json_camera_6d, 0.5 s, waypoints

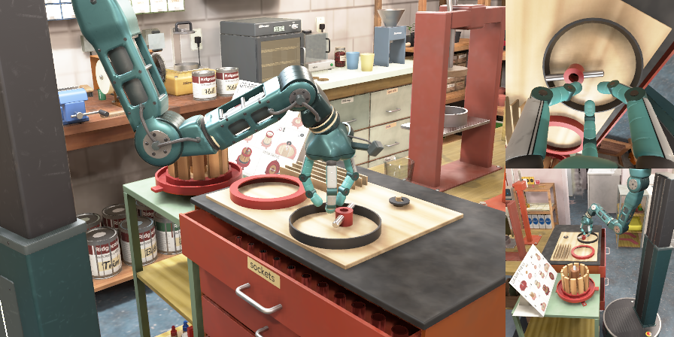R 149 64 1111, 4 94 33, -89 18 -43, 29, tips 0 -23 152, 20 11 152, -20 11 152. Base. Camera 481, -4 -95 -32
{"arm": {"position": [0.149, 0.064, 1.111], "rotation": [0.461, 0.273, -0.844, -0.887, 0.182, -0.425], "gripper": 0.029, "thumb": [0.000, -0.023, 0.152], "index": [0.020, 0.011, 0.152], "middle": [-0.020, 0.011, 0.152]}, "base": [0.000, 0.000, 0.000]}

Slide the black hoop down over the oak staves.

{"arm": {"position": [0.159, 0.069, 1.100], "rotation": [0.435, 0.267, -0.860, -0.900, 0.170, -0.402], "gripper": 0.029, "thumb": [0.000, -0.023, 0.152], "index": [0.019, 0.011, 0.152], "middle": [-0.019, 0.011, 0.152]}, "base": [0.000, 0.000, 0.000]}
